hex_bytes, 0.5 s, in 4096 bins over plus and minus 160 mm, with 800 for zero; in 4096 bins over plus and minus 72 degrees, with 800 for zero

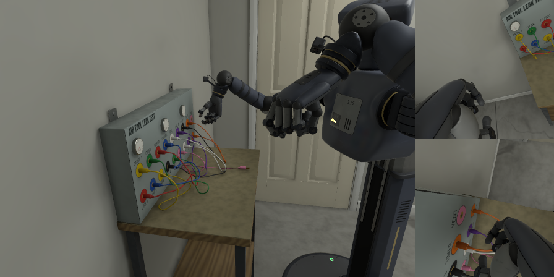R -49 331 1133, -66 50 -57, 19 84 51, 13, tips 18 28 106, 17 67 108, 6 44 73, -10 40 67, -21 39 59. L 156 181 462, 0 100 0, 99 0 15, 11, tips 18 -28 106, 17 -66 108, 6 -43 74, -10 -40 66, -22 -39 59. Base. Camera 1369, -2 35 94, 100 5 0

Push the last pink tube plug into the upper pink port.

2EF81061E80A4ED535E2A8008008008008008008007F280A800800800800800800800800800800800800E298008008008008008008008008008008008008008008007FC8007FF
